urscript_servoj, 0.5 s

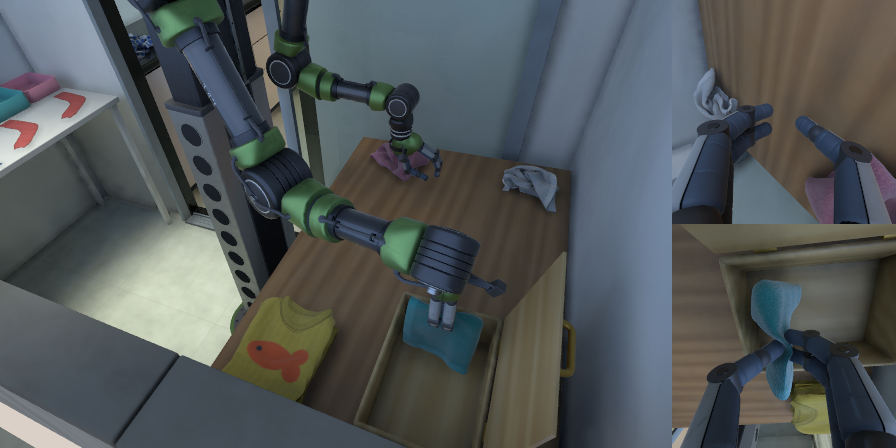R joints 14 22 81 41 -111 82, 585 -276 174, 3 1 -100, 10 -100 0, 0, tips 0 -8 143, 12 9 145, -12 9 145. L joints 2 -25 113 0 -88 8, 384 243 66, 63 11 -77, -76 -13 -64, 25, tips 0 22 145, 12 -20 147, -12 -20 146. Torso joints 746. Base. Camera 659 -713 813, -39 61 -69, 87 48 -7
servoj([0.2465, 0.3897, 1.4069, 0.7211, -1.9375, 1.4322]) # right
rq_move(255) # right
set_thumb([0.000, -0.008, 0.143]) # right
set_index([0.012, 0.009, 0.145]) # right
set_middle([-0.012, 0.009, 0.145]) # right
servoj([0.0302, -0.4383, 1.9692, -0.0018, -1.5323, 0.1454]) # left
rq_move(205) # left
set_thumb([0.000, 0.022, 0.145]) # left
set_index([0.012, -0.020, 0.147]) # left
set_middle([-0.012, -0.020, 0.146]) # left
set_torso([0.746])
set_base([0.000, 0.000, 0.0000])

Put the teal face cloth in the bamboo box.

servoj([0.2473, 0.4078, 1.3361, 0.7027, -1.9229, 1.4141]) # right
set_thumb([0.000, 0.010, 0.133]) # right
set_index([0.012, -0.006, 0.138]) # right
set_middle([-0.012, -0.007, 0.138]) # right
set_thumb([0.000, 0.021, 0.145]) # left
set_index([0.012, -0.021, 0.147]) # left
